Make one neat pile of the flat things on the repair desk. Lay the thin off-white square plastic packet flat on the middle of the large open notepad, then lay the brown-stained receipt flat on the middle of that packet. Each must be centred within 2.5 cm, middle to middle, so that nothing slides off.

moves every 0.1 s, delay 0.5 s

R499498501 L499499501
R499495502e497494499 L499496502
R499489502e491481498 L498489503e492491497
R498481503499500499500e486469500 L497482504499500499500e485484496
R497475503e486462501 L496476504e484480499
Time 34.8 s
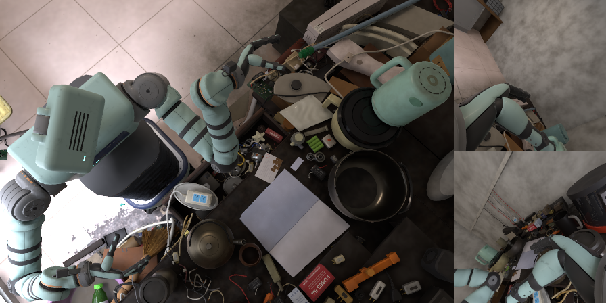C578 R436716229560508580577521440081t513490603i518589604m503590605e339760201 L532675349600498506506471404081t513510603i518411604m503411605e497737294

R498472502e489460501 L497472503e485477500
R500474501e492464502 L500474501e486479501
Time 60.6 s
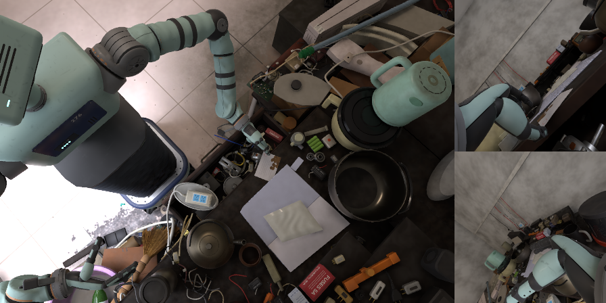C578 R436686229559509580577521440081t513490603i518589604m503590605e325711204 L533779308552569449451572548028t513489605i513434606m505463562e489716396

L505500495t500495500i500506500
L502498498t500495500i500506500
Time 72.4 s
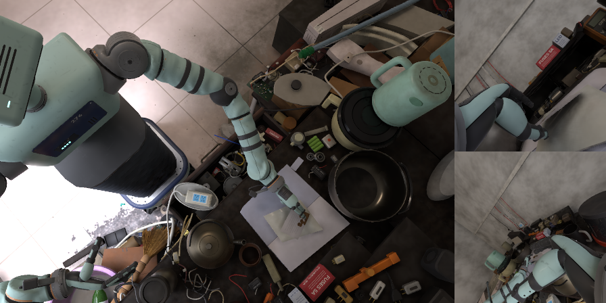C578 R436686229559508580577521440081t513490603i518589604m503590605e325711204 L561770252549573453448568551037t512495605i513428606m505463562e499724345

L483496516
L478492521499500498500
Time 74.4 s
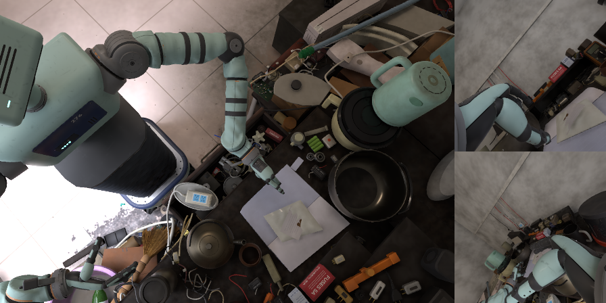C578 R436686229559508580577521440081t513490603i518589604m503590605e325711204 L539755273552569450450573548042t513498605i512423605m505463562e502712375

hold
hold
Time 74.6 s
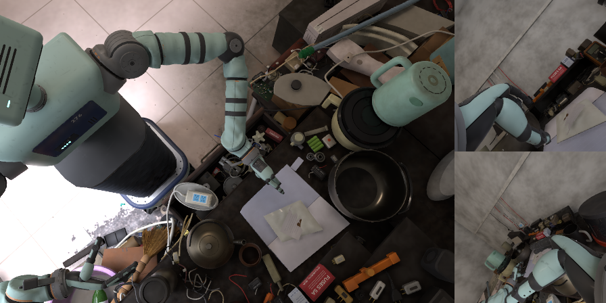C578 R436686229559508580577521440081t513490603i518589604m503590605e325711204 L539755273552569449450573548042t513498605i512423605m505463562e502712375

hold
hold
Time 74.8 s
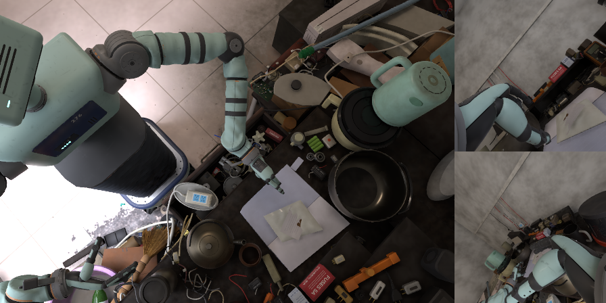C578 R436686229559508580577521440081t513490603i518589604m503590605e325711204 L539755273552569449450573548042t513498605i512423605m505463562e502712375

done
